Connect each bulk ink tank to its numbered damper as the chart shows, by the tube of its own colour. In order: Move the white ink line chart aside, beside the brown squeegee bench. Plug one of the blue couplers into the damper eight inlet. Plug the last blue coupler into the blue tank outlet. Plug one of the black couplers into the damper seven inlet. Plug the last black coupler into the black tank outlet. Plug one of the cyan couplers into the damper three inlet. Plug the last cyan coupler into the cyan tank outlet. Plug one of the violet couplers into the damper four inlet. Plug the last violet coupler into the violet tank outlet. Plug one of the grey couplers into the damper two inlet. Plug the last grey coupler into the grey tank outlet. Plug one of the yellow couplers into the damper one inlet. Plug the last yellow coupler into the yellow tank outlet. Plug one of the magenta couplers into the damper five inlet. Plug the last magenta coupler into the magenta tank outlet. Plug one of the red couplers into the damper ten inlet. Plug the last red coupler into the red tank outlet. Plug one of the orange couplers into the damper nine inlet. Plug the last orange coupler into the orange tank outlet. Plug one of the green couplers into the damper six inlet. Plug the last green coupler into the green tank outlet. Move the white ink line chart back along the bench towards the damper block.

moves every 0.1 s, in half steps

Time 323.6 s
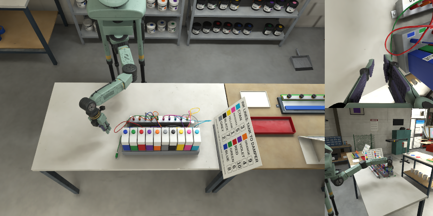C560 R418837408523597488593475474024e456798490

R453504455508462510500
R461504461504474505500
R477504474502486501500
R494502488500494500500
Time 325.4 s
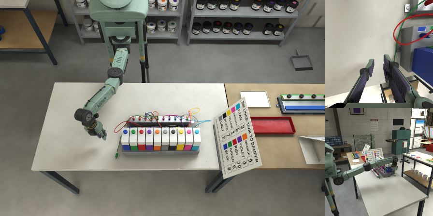C560 R417837397520598496597479490024e434799483

B529532501
B531535500
R501500498 B529532500
B524527500
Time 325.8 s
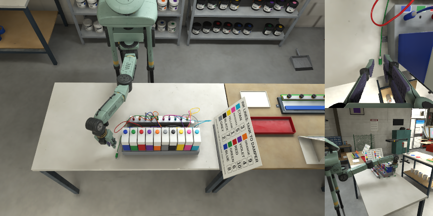C560 R432838384520598496597480491024e449799470

B518520500
B509510500
hold
R496498502498500499500
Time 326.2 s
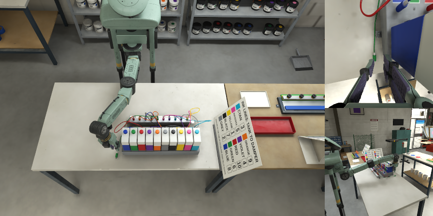C560 R436837381520598496597479491024e454799465

hold
hold
hold
hold
hold
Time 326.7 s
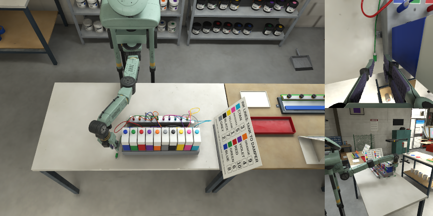C560 R436837381520598495597479491024e455799466

hold
hold
R500522500
R500544497500498500500
R501564496
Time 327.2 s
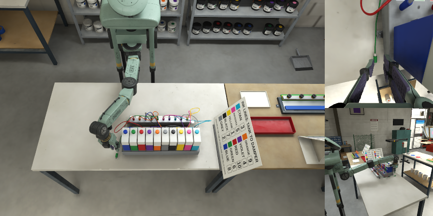C560 R436842381521598495597479491024e457802465

R498570496500498500500
R500564497
R501548498
R500530500
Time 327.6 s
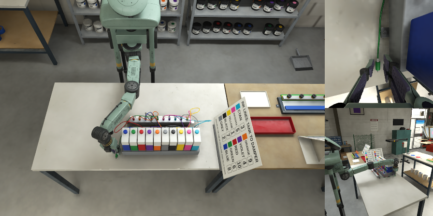C560 R436855380521598496597479492024e460809464

R500518500
R500508500
R500502500
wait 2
R500502500500500500476
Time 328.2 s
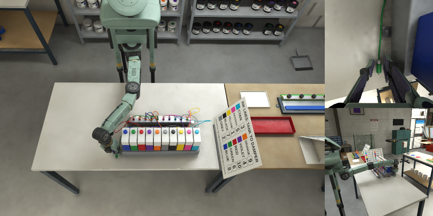C560 R436857380521598495597479492024e461810464

hold
hold
hold
hold
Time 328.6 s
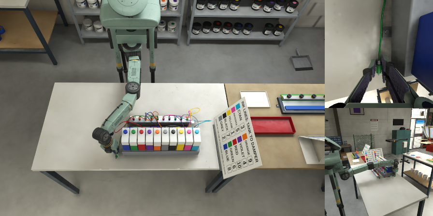C560 R436858380520598495598479492013e461810464

hold
hold
hold
hold
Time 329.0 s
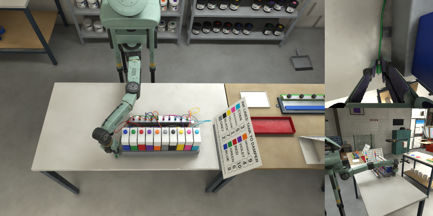C560 R436858380521598495597479492012e461810464

hold
R500490500
R500472500500502500500
R500444503497508498500e502464504
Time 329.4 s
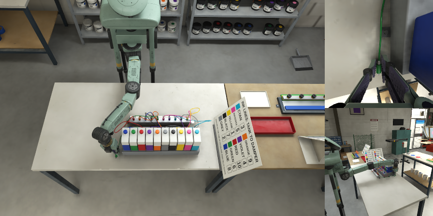C560 R436855380521598495597479492012e461809464

R501414506493518495500
R502398518492526494500
R500398539490532493500
R501422564490532490500
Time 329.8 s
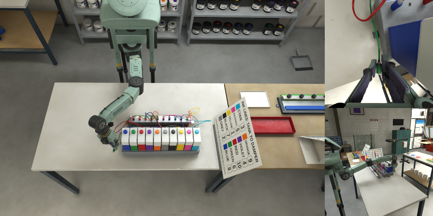C560 R436835384523596485593474476012e470798467

R502452587491532489500e599468530
R503476604492532487500e598472537
R502490619493532485500e592480540
R502498623494532484500e577486539
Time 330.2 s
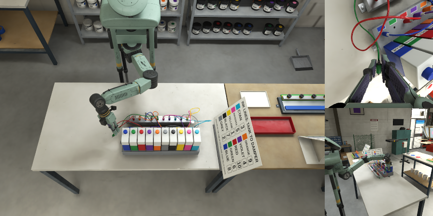C560 R436828406527592470582462457012e491792475

R502500623494532484500e564486537
R502500623494532484500e552486537
R501500628494532481500e544480535
R509500616493530478500e534456546
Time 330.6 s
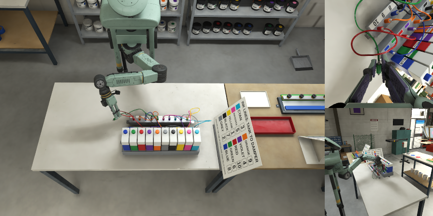C560 R436827433530585457563449442012e504789483

R522498591494530477500e534448553
R537496548496530478500e536470547
R551494489496528478500e541492539
R561492438497528476500e540518526
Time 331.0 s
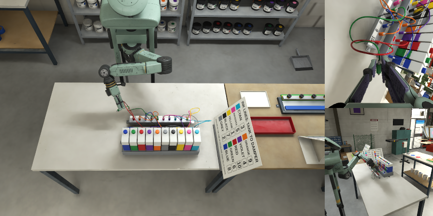C560 R444826443533577446539436433012e512782494

R563490407500528476500e533528516
R561492396503526478500e525520513
R558490396507524480500e516510509
R550492408507522483500e509506504
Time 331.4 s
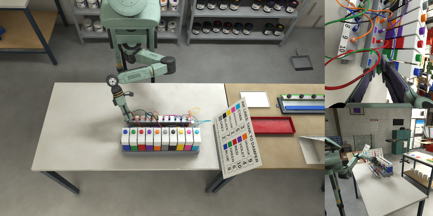C560 R457824423535574442514435426012e517786496

R535494432504516488500
R523496457503510492500
hold
R501500496
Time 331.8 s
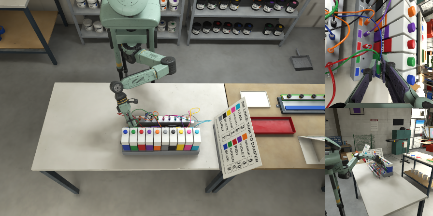C560 R462823413535573442504437423012e518787496

hold
hold
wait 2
R499498502
hold
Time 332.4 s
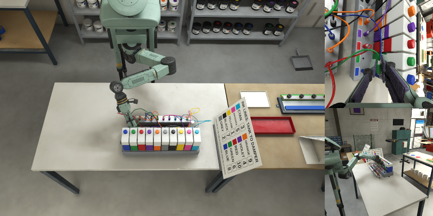C560 R462823413535573441504436423012e518787496

R499500502
hold
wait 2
B499496500
B499488500
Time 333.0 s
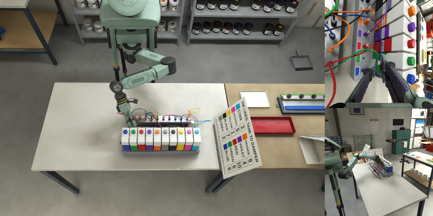C560 R462823413534573441504436423012e517787496

B499478500
B498471500
B498467500
B498466500
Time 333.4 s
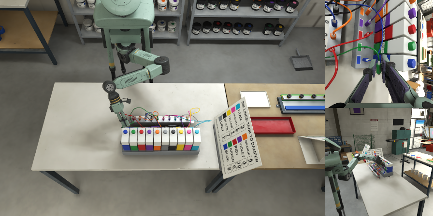C560 R450823413535573441504436423012e506787496

B498468500
B498472499
B499480499
B500490500
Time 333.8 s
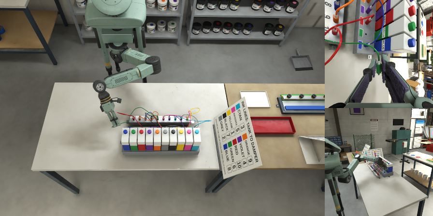C560 R437823414535573441504436423012e493787497

hold
hold
hold
hold
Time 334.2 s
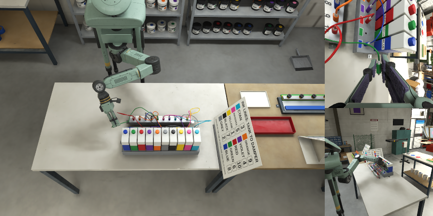C560 R437823414534573441504436423012e493787497

hold
R504500515500502497500
R509498536499506494500
R516496565499516484500
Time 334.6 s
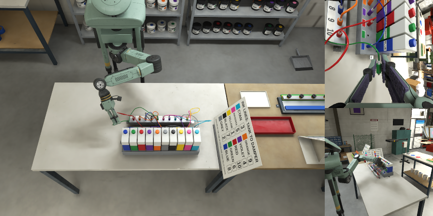C560 R439823419535572439499436423012e495786499

R523496589498528472500e542480569
R531494602495538458500e552500576
R539490601497540449500e555510582
R554486579497542442500
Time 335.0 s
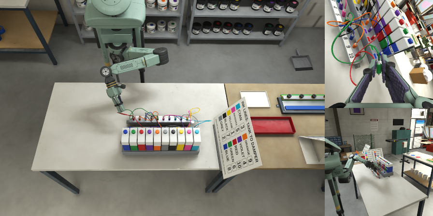C560 R446821440537557427458440432012e506786515

R565482543496538439500
R566486493497536434500e534516573
R556498444495532433500e526540526
R541514409495528433500e509532487
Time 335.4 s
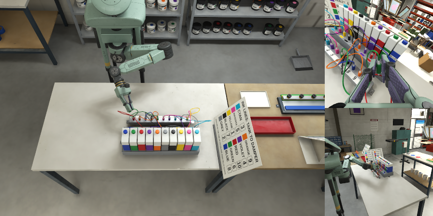C560 R459820435540536416419470449012e513789531

R525528398495524438500e497530459
R517542402497518449500e497538449
R515552420498512464500e492532453
R513546443498506479500e494522467
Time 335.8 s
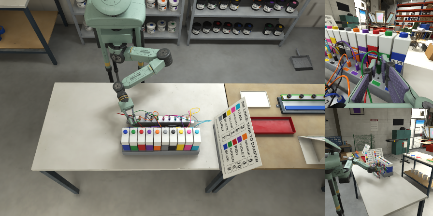C560 R463829416540521411409499459012e512796521

R509534467499502492500e496520478
R504520483
hold
hold
hold
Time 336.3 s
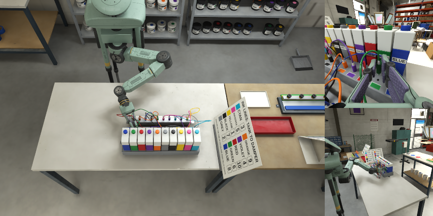C560 R464832413540520410408500460012e512799518

hold
hold
R501500498
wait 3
R503512500
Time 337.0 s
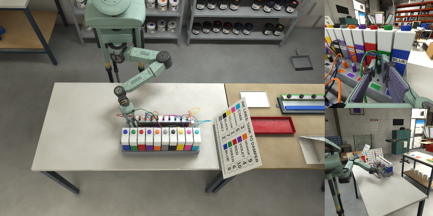C560 R464832413540520410409500460012e512799518

R504522501
R504524501
R502520501
R500516500
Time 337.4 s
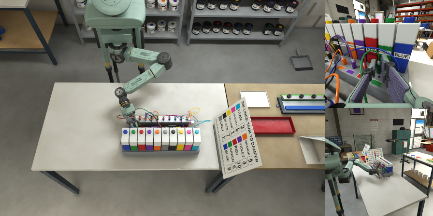C560 R465837413540520410409500460012e512801518

R499516502
R497516508
R495520514502500501500
R495524514506500502500
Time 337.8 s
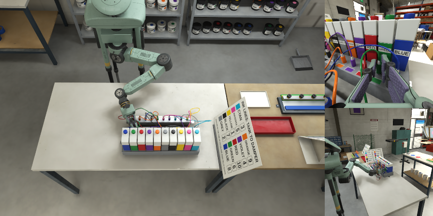C560 R464838414540517410408499460012e513803517

R496530512512500504500
R500542507515500506500
R502554501518500505500
R502554501518500505500
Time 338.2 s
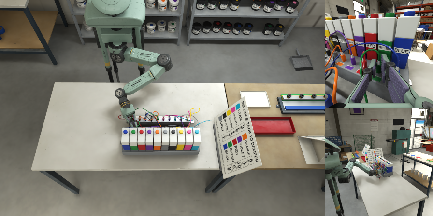C560 R464840414539518410408499460012e513805517

R502544501
R500528503512500504500
R499510504506500502500
R499500504504500501500
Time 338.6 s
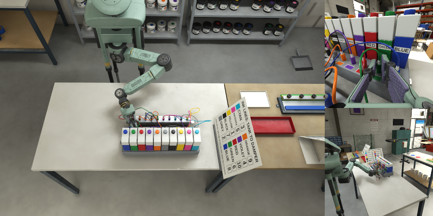C560 R464840414539519410408499460012e513804517

R499494504
R499492504503500500500
hold
hold
R499498502500500500500
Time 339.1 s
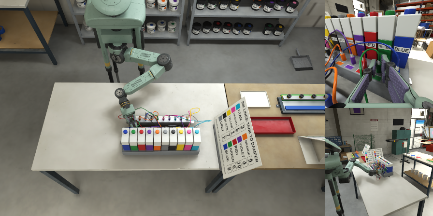C560 R464840414539520410408500460012e513803518

hold
hold
hold
R500500500
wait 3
R500500500500500500538
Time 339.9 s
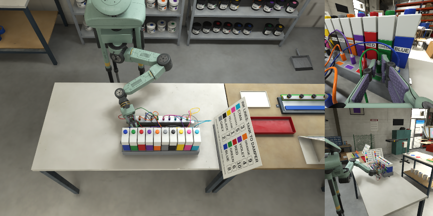C560 R464840414539520410408500460012e513803517

hold
hold
hold
hold
